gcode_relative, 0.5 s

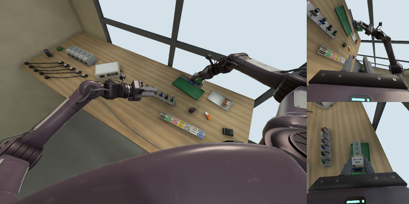R 626 -458 942, 51 36 -78, 57 -82 -1, 34. L 467 -105 1068, 3 -92 -40, -12 -40 91, 32. Base. Camera 125 -20 1536, 52 -13 -85, -24 -97 0

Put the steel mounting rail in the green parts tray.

T1 G91 G1 X3.5 Y-3.9 Z-32.3 A0.0 B0.2 C-1.5 S0.0
